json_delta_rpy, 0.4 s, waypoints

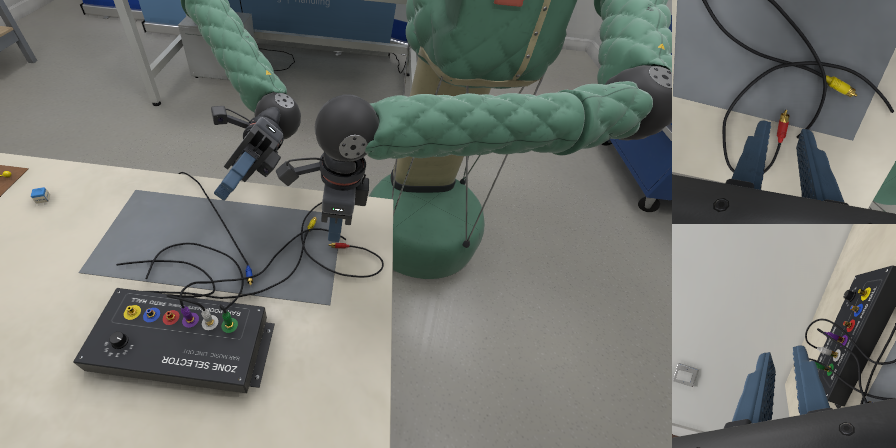R 669 -647 155, 94 -33 0, -19 -54 -82, 18. L 670 -473 58, 1 -3 -100, -99 13 -1, 26. Camera 1092 -519 556, -65 7 -75, 5 100 5

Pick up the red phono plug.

{"right": {"position": {"x": -0.3, "y": -0.8, "z": 0.3}, "rotation": {"roll": 0.1, "pitch": 0.0, "yaw": -0.1}}, "left": {"position": {"x": -0.6, "y": -0.4, "z": -46.6}, "rotation": {"roll": 1.0, "pitch": 0.4, "yaw": 3.1}}}
